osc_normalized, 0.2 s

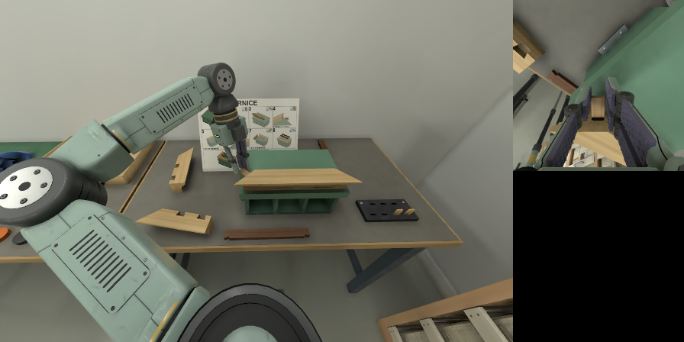R 654 11 979, -18 -16 -97, 67 -75 0, 19. Base. Camera 238 -7 1351, 72 -6 -69, -8 -100 0

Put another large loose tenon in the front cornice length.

[-0.023, -0.020, 0.000, 0.002, 0.014, 0.000, 1.00, 0.000, 0.000, 0.000]
